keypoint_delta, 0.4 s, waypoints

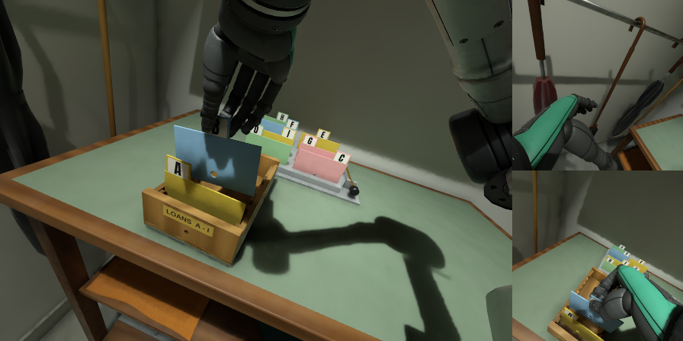R -36 81 241, -23 97 13, 18 -9 98, 0, tips 15 38 125, 21 52 126, 4 51 126, -12 48 122, -28 49 110. L -362 -36 -114, 25 63 73, 95 -1 -31, 96, tips 15 12 123, 21 -106 124, 4 -106 125, -13 -107 122, -28 -104 102. Base. Head -33 9. Camera 258, 13 50 85, 97 -24 0

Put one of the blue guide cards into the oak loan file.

R497525502497499499497499499t501509497i499494498m500498499r500498499 L500500500 B500500500 E501500
